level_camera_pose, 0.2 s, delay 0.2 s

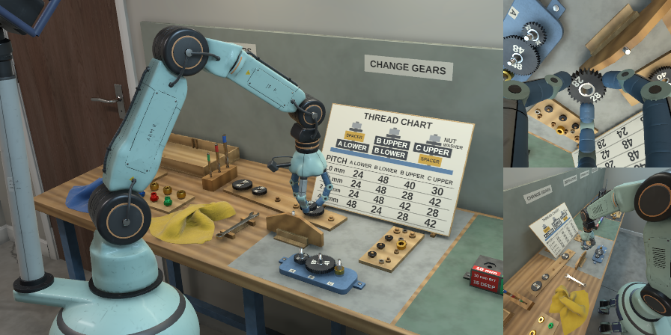R 98 728 1398, 0 100 0, 37 0 93, 38, tips 0 -28 146, 24 14 146, -22 13 146. Base. Camera 863, -3 40 91, 100 7 0
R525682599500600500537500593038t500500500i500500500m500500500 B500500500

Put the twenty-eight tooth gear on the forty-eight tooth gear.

R528684575500600500542500591023t500517494i481487490m518490492
